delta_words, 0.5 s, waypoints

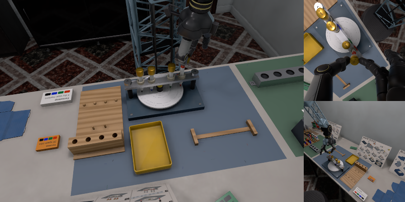R 98 429 556, -10 99 10, 53 -4 85, 22, tips 0 -23 175, 30 95 176, 0 22 177, -30 94 176. Base. Camera 620, -4 77 64, 100 6 0

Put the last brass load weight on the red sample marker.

R left 9 down 12 away 5 close 15t500509497i500500500m500487496r500500500
